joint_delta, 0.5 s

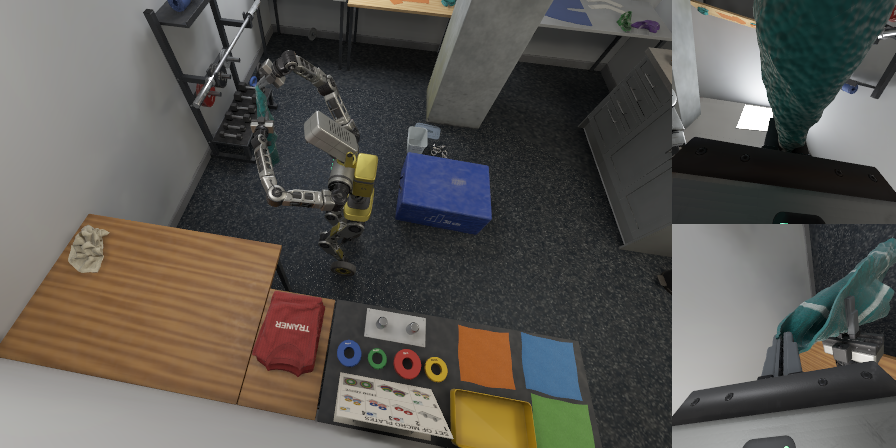R joints 146 22 -87 58 -85 94 -53, 496 -151 1464, 76 7 -64, -64 1 -77, 3. L joints 105 20 -82 81 -31 24 -45, 496 -143 1303, 15 -99 -3, 99 15 0, 6. Torso joints 401. Base. Camera -60 1020 2361, 7 -48 -87, -98 -18 2

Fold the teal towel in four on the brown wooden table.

R499499500498500499500498 L497499502496501504497499 B550500500
